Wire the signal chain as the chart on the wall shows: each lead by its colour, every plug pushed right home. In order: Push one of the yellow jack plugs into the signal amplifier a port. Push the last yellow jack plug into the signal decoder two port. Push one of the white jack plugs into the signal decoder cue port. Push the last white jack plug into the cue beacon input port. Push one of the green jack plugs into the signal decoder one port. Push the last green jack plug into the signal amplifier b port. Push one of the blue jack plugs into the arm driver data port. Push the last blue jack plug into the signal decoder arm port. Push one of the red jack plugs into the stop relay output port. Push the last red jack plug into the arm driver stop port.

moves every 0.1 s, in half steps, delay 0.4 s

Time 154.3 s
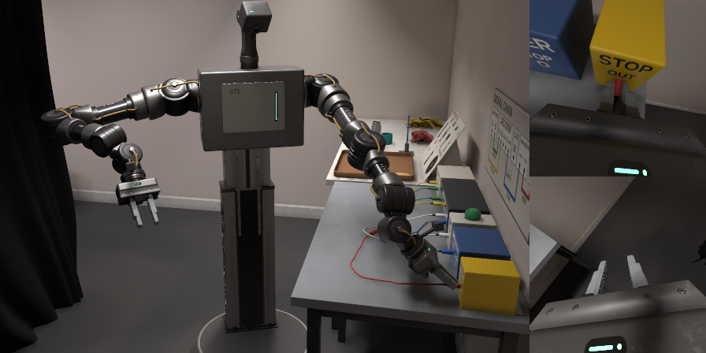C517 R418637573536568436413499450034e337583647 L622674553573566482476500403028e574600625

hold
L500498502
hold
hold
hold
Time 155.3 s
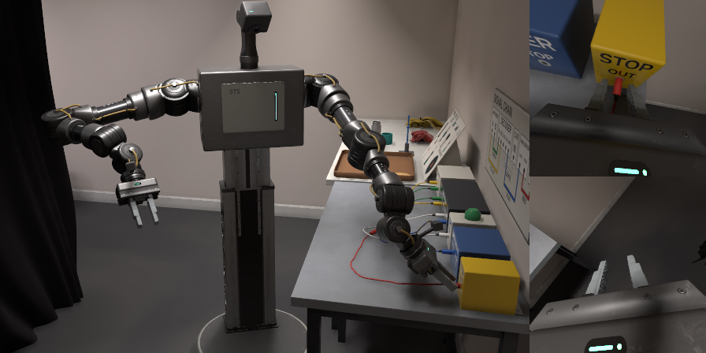C517 R418637573537568436413500450034e337583647 L621673553573566482476500403034e575599625

L478452540501534502500e590470538
L484462543501538502500
L484466543502538500500
L482468543500538500500e575466547
L482468541500538500500e571456546
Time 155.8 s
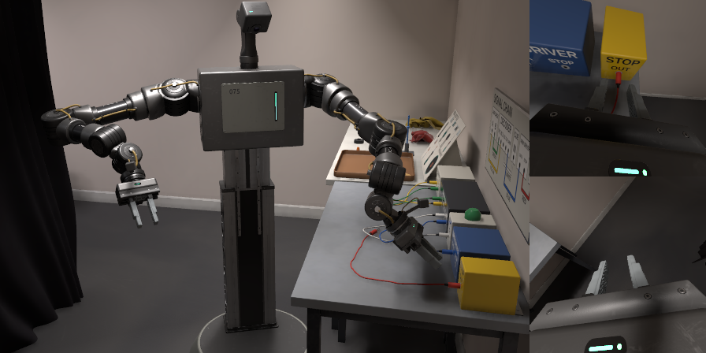C517 R418637573537568436413500450034e337583647 L612658560568566469459500409034e595591631

L482470543502540500500e568452551
L479472544502540500500e566466559
L479474544501538502500e565474565
L479478544501540502500e562480574
L479476544501540502500e563488583
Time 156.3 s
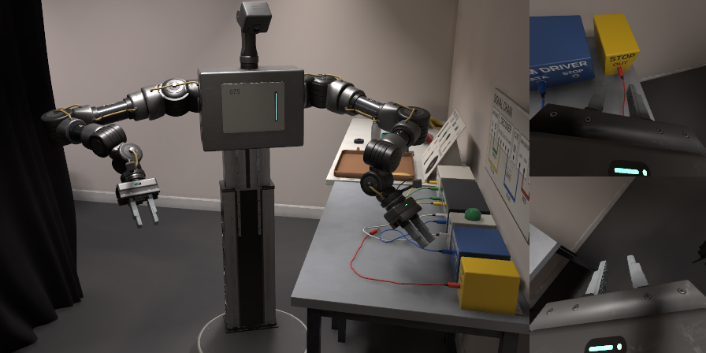C517 R418637573537568436413500450034e337583647 L607650570554566448431500428034e615583643

L479478544502540500500e558496586
L479478544502540500500
L477480546500540502500
L477482546500540502500
L477484546500540500500
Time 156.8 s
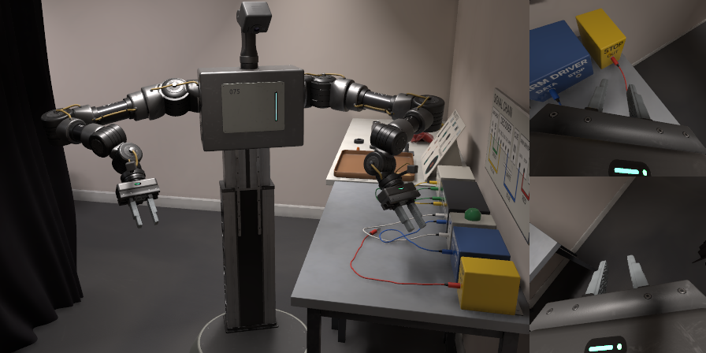C517 R418637573537568436413500450034e337583647 L602644581533567434411500455034e630579661

L477482546500542500500
L476484548500542502500
L479486546500540502500
L480486542500536500500
L484488533500528500500
